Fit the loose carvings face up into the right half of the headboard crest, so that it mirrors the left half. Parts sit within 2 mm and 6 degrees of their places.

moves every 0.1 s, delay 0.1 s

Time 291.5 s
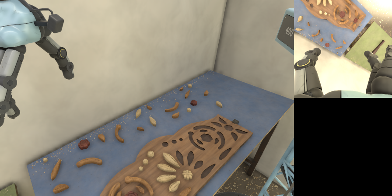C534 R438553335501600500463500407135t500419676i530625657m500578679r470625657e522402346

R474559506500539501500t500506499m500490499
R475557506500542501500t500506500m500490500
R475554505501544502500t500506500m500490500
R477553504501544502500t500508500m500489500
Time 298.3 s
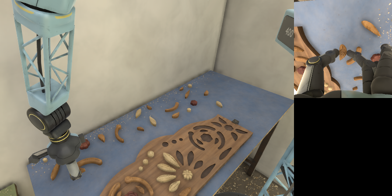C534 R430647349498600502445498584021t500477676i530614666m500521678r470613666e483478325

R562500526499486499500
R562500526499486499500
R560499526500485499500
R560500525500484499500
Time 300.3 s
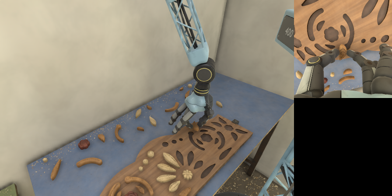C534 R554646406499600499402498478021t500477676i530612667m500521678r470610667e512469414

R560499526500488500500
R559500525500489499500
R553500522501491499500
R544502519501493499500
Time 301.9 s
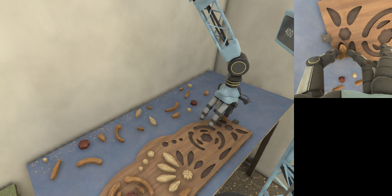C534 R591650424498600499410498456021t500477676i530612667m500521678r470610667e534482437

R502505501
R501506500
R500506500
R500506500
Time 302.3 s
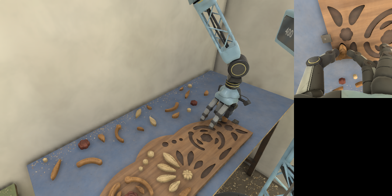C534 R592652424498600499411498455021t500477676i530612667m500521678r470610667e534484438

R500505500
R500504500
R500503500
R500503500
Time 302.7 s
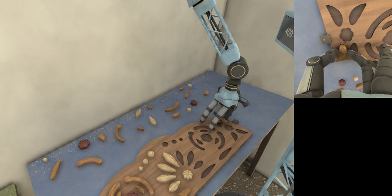C534 R592654424498600499411498455021t500477676i530612667m500521678r470610667e534487438

R500504499
R500500500
hold
hold
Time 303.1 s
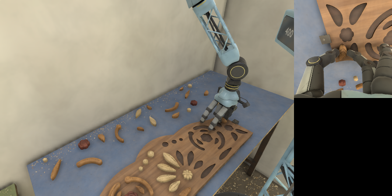C534 R592655424499600499411499455021t500477676i530612667m500521678r470610667e534487437

hold
R500500499
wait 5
Rt500502499m500497499
Rt500501500m500499500
Rt500499500m500501500
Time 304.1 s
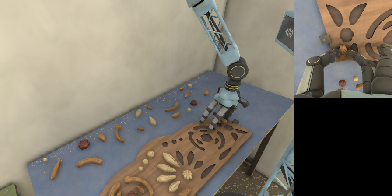C534 R592655424499600499411498455021t500477676i530612667m500521678r470610667e534487438

hold
Rt500498500m500501500
Rt500498500m500501500
Rt500495500m500504500
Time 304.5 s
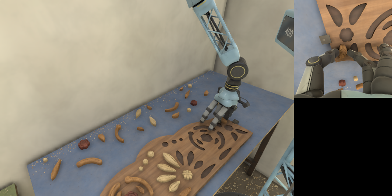C534 R592655424498600499411498455023t500476676i530612667m500523679r470610667e534487438

Rt500493500i500506496m500505500r500506496
Rt500493500i500509493r500509494
Rt500494500i500510492r500510493
Rt500496500i500507494r500509493
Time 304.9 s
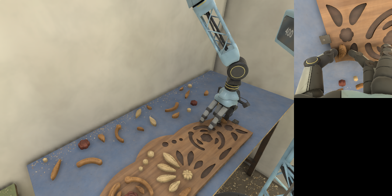C534 R592655424498600499411498455032t500472676i530615665m500526679r470613666e534487438

Ri500505496
R500495501t500500499r500504497
R500483503500502500500t500502500i500501499
R501477510500508500500r500501499
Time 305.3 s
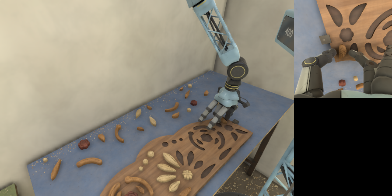C534 R592655424498600499411498455038t500467676i530624658m500528679r470623658e534486438

R501483522500522500500t500502500
R502492532500535500500i500503497
R502497535500543500500t500501500r500503497
R501498533500546500500
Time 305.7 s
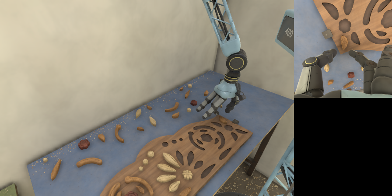C534 R592647432499600500402499483036t500469676i530622660m500528679r470622660e547473444

R501499530500546501500
R501500529500546501500
R501500527500546500500
R500500526500546500500
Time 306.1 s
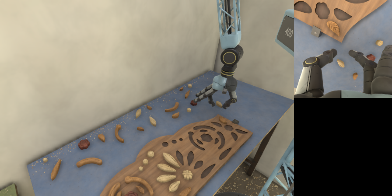C534 R592647446499600501412498547035t500470676i530622659m500528679r470622659e572465453

R500500525500546501500
R502500524501546501500
R502500524501546500500
R500500524500546500500
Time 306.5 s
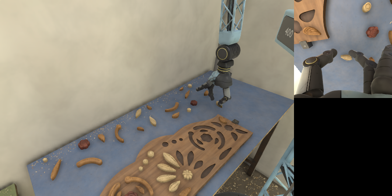C534 R592647456499600502461498592035t500470676i530622659m500528679r470622659e587463455

R500500523500546500500
R502500523501546500500
R501500524501546500500
R500500524500546500500
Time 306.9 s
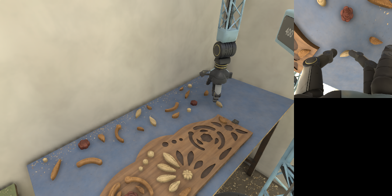C534 R592647466501600502528498596035t500470676i530622659m500528679r470622659e591463456

R501500525500546500500
R501500525501546499500
R501500526501546499500
R501500527501545500500
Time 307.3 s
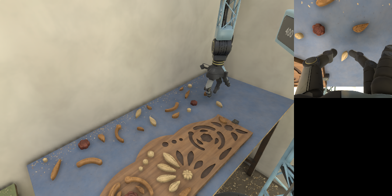C534 R592647476501600501582498557035t500470676i530622659m500528679r470622659e589464456

R502500529501545500500
R502501530500546500500
R501504533500546499500
R501509532501543499500
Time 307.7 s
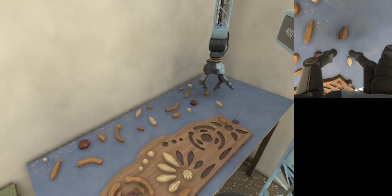C534 R593647488501600499600499493035t500470676i530622659m500528679r470622659e580468456

R501515521501532499500
R501519508501520500500e494522502
R501513500501509500500e501512502
Re502503501
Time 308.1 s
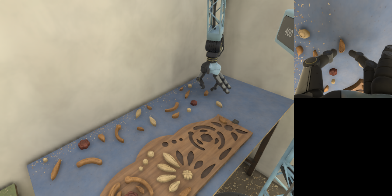C534 R592653497501600498585498447035t500470676i530622659m500528679r470622659e571479455

R500500499
hold
R500500500t500499500m500501499
R499501501
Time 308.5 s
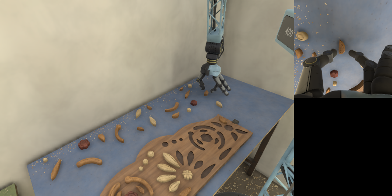C534 R592654497501600499584498446035t500470676i530622659m500528679r470622659e571480455

R497503502
R497503501
R498502501
R500502500
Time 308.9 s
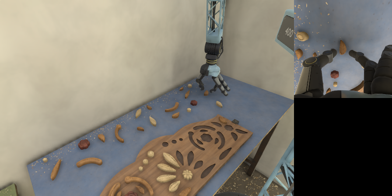C534 R591655498501600499584498446037t500469676i530622659m500529678r470622659e570481455

R500504499
R500506500
R500506500
R500506500
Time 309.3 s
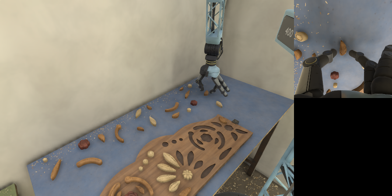C534 R591657498501600499584498446037t500469676i530622659m500529678r470622659e570482455

R500505500
R500505500
R500504500
R500504499
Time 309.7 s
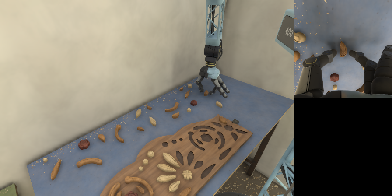C534 R591659498501600499584498446037t500469676i530622659m500529678r470622659e571485456

R500504499
R500504500
R500504500
R500500500
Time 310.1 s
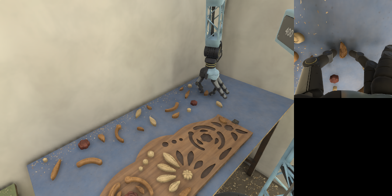C534 R591660498501600499584499446036t500470675i530622659m500529678r470622659e571486456

Rt500499501
hold
hold
R500500499
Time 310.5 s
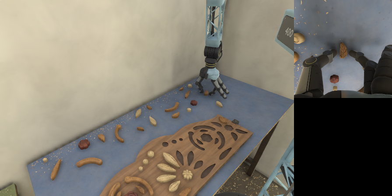C534 R591660498501600499584499446036t500469676i530622659m500529678r470622659e571486456

hold
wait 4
Rt500503500i500502498m500497500r500502498
Rt500507500m500494500
Rt500510500m500491500
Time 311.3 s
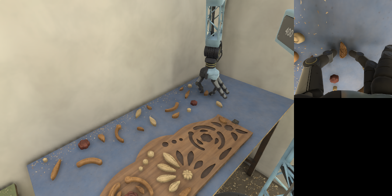C534 R591660498501600499584499446035t500470676i530622659m500528678r470622659e571486456

Rt500502500m500498500
Rt500503499i500500499m500496499r500500499
Rt500503499i500498502m500496499r500498501
R500493500i500498502r500498502
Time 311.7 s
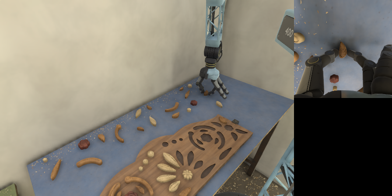C534 R591660498501600499584499446024t500475676i530620662m500522677r470619662e571486456

R500480500i500499501r500499500
R499470490500496499500
R497468471499487499500i500499501r500501499
R495475452499478500500
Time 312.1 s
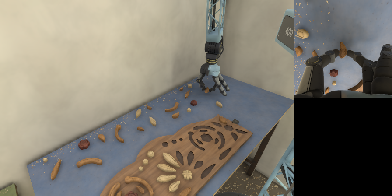C534 R591652495502600499586498449022t500476675i530618663m500521678r470613667e570479455

R496487439499471500500
R496497432499466500500
R494501431499462501500
R493500431499461501500
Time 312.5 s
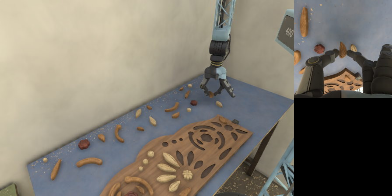C534 R590647470503600500600497491022t500476675i530617664m500521678r470613667e582464455

R493499431499461501500
R493499431499461500500
R493500431499463500500e495509502
R494501435499469500500e488514502
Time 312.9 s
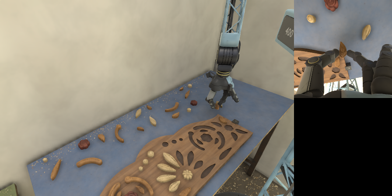C534 R589647441502600502588497547022t500476675i530617664m500521678r470613667e593463456

R495501441499476501500e486516502
R497503454499483501500e487517502
R498507471499490500500e490518502
R499508486
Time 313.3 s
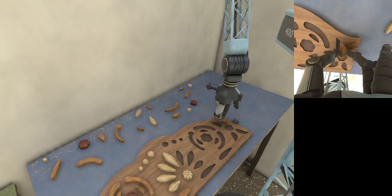C534 R587648419501600502569498573022t500476675i530617664m500521678r470613667e587469457

R500504495
hold
hold
R500500500500500500500
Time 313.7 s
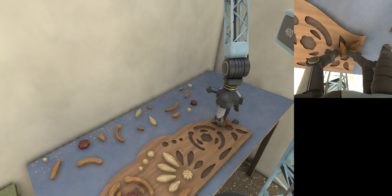C534 R587649417502600501568498574022t500476675i530617664m500521678r470613667e586473458

R497500501502499499500
R493500503504499496500
R490501503506500494500
R491503503506500494500
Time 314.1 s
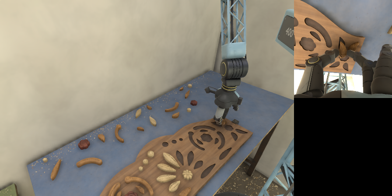C534 R586650417505600505567493574022t500477675i530617664m500521678r470613667e581473457

R495505502505500495500
R499508501
R500509499
R500508500
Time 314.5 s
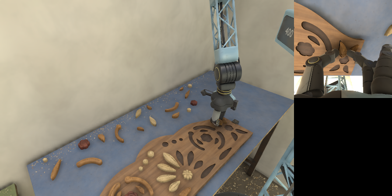C534 R584652418510599510566486573022t500477675i530617664m500521678r470613667e568477454

R500504501
R500502500
hold
hold
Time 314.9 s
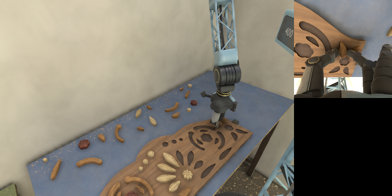C534 R584654418510599511566486573022t500477675i530617664m500521678r470613667e568479454

hold
Rt500501500m500498500r500502499
Rt500499500m500499500r500501500
Rm500501500
hold
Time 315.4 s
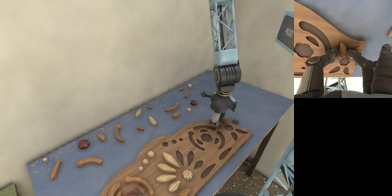C534 R584654418510599511566486573022t500477675i530617664m500522678r470614666e568479454

Rt500498500m500502500
Rt500498500
Rt500497500m500503500
Rt500497500
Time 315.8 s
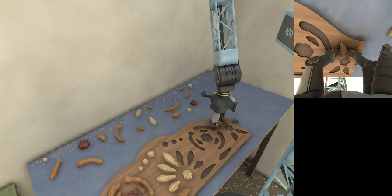C534 R584654418510599511566486573024t500475675i530617664m500522678r470613667e568479454

Rt500497500m500504500
Rt500497500
R499493501m500504500
R499482504
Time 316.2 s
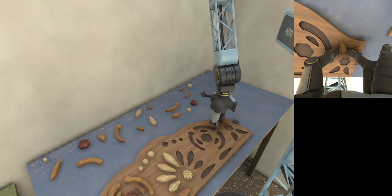C534 R584654418510599511566486573028t500473675i530617664m500524677r470613667e568479454

R495478518500505501500t500500501i500502498m500501500r500504497
R490485540499513501500i500505496m500499501r500507494
R485494558498521501500i500506495r500506495
R482498566498527502500i500505495r500505496
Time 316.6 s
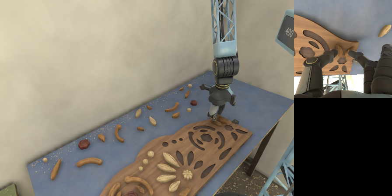C534 R582647423510599510570486570032t500471676i530617663m500527677r470614666e569468453

R482499567499531503500i500503497r500506495
R483500567499534503500i500502498r500505496
R483500567500536503500i500503497r500505496
R482500566500536503500r500505496
